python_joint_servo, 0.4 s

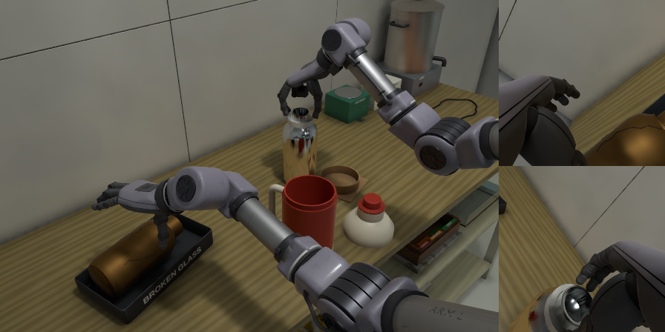R joints 51 12 75 22 -91 -17, 686 -335 992, 0 0 -100, 95 30 0, 60, tips 15 9 124, 24 83 125, 5 84 125, -11 40 66, -27 37 59. L joints 42 -18 57 -44 -46 22, 754 144 917, 35 23 -91, -92 -7 -37, 96, tips 15 25 117, 27 -119 117, 5 -120 116, -18 -120 113, -42 -111 97. Torso joints 404. Base. Camera 140 483 1484, 55 -62 -56, -76 -64 -4
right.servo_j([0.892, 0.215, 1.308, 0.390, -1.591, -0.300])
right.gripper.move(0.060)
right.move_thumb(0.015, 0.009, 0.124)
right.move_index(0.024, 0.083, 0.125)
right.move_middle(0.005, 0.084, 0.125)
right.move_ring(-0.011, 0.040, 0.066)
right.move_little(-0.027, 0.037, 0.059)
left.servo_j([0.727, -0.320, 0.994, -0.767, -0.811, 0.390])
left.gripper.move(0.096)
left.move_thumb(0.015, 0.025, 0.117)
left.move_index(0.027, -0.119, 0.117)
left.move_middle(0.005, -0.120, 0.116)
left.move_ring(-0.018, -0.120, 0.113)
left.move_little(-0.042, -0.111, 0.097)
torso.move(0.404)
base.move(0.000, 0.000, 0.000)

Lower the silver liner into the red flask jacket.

right.gripper.move(0.029)
right.move_thumb(0.015, 0.013, 0.125)
right.move_index(0.023, 0.072, 0.126)
right.move_middle(0.005, 0.074, 0.125)
right.move_ring(-0.012, 0.040, 0.065)
right.move_little(-0.027, 0.037, 0.060)
left.move_thumb(0.015, 0.033, 0.110)
left.move_index(0.028, -0.125, 0.111)
left.move_middle(0.005, -0.126, 0.112)
left.move_ring(-0.019, -0.126, 0.108)
left.move_little(-0.043, -0.117, 0.090)
